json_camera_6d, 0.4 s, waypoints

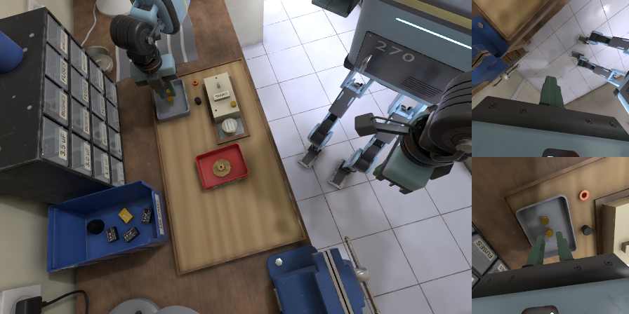R -206 -194 711, 9 35 93, 98 -19 -2, 24. L 274 28 441, 9 35 93, 58 -78 23, 0. Base. Camera 1532, -9 -34 -93
{"right": {"position": [-0.206, -0.194, 0.711], "rotation": [-0.169, -0.917, 0.362, 0.982, -0.189, -0.020], "gripper": 0.024}, "left": {"position": [0.274, 0.028, 0.441], "rotation": [-0.808, -0.519, 0.277, 0.581, -0.779, 0.234], "gripper": 0.000}, "base": [0.000, 0.000, 0.000]}

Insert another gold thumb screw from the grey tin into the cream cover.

{"right": {"position": [-0.208, -0.193, 0.715], "rotation": [-0.248, -0.897, 0.366, 0.965, -0.263, 0.008], "gripper": 0.024}, "left": {"position": [0.274, 0.027, 0.441], "rotation": [-0.808, -0.519, 0.277, 0.581, -0.779, 0.234], "gripper": 0.000}, "base": [0.000, 0.000, 0.000]}
